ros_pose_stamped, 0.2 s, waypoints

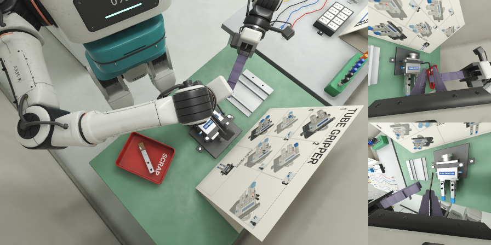R 416 122 176, -28 50 -82, -8 -86 -50, 4. L 434 164 190, 48 -66 -57, 29 -50 82, 21. Base. Camera 605 -102 703, -28 20 -94, 51 86 3
right_pose: {position: {x: 0.4162, y: 0.1216, z: 0.1764}, orientation: {x: -0.954, y: 0.000, z: 0.149, w: 0.261}}
right_gripper: {position: 0.0038}
left_pose: {position: {x: 0.4343, y: 0.1637, z: 0.1896}, orientation: {x: 0.851, y: 0.249, z: 0.156, w: 0.435}}
left_gripper: {position: 0.0213}
base: {forward: 0.0000, left: 0.0000, turn_left: 0.000}

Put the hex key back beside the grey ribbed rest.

right_pose: {position: {x: 0.4157, y: 0.1214, z: 0.1763}, orientation: {x: -0.954, y: -0.001, z: 0.149, w: 0.260}}
right_gripper: {position: 0.0000}
left_pose: {position: {x: 0.4340, y: 0.1632, z: 0.1894}, orientation: {x: 0.851, y: 0.248, z: 0.157, w: 0.436}}
base: {forward: -0.0002, left: 0.0000, turn_left: 0.000}
